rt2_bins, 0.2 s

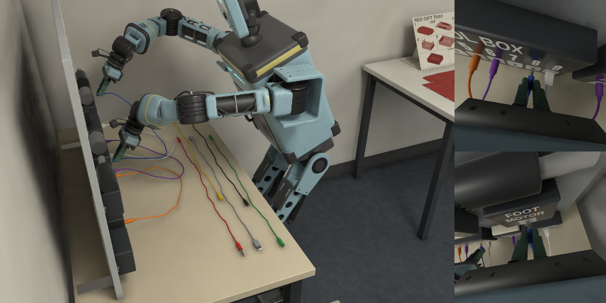R 633 -303 254, 58 0 -81, 0 -100 0, 11. L 631 -54 83, 57 0 -82, 0 -100 0, 12. Base. Camera 720 1458 1007, -28 -80 -53, -94 35 -3

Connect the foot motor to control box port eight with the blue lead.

0 131 128 128 128 128 128 255 132 128 128 128 128 128 254 128 128 128
